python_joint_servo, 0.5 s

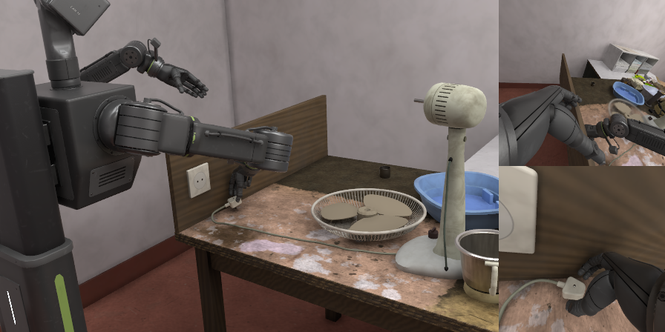R joints 69 25 -89 73 97 -43 -13, 554 -8 50, -24 15 -96, 58 82 -2, 46, tips 13 10 104, 20 68 105, 5 69 105, -8 34 55, -18 33 50. L joints 77 54 -55 115 84 -61 84, 515 87 375, -9 -79 -60, -98 -2 17, 81, tips 13 10 103, 18 -89 104, 3 -89 105, -11 -90 102, -24 -88 86. Torso joints 638. Camera -593 -1039 646, 73 61 -31, 62 -78 -7
right.servo_j([1.197, 0.440, -1.546, 1.267, 1.698, -0.759, -0.219])
right.gripper.move(0.046)
right.move_thumb(0.013, 0.010, 0.104)
right.move_index(0.020, 0.068, 0.105)
right.move_middle(0.005, 0.069, 0.105)
right.move_ring(-0.008, 0.034, 0.055)
right.move_little(-0.018, 0.033, 0.050)
left.servo_j([1.337, 0.936, -0.968, 2.003, 1.464, -1.068, 1.459])
left.gripper.move(0.081)
left.move_thumb(0.013, 0.010, 0.103)
left.move_index(0.018, -0.089, 0.104)
left.move_middle(0.003, -0.089, 0.105)
left.move_ring(-0.011, -0.090, 0.102)
left.move_little(-0.024, -0.088, 0.086)
torso.move(0.638)

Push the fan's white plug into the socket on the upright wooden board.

right.servo_j([1.164, 0.415, -1.543, 1.231, 1.693, -0.737, -0.249])
right.gripper.move(0.030)
right.move_thumb(0.013, 0.017, 0.104)
right.move_index(0.020, 0.059, 0.105)
right.move_middle(0.005, 0.060, 0.105)
right.move_ring(-0.009, 0.034, 0.055)
right.move_little(-0.018, 0.032, 0.050)
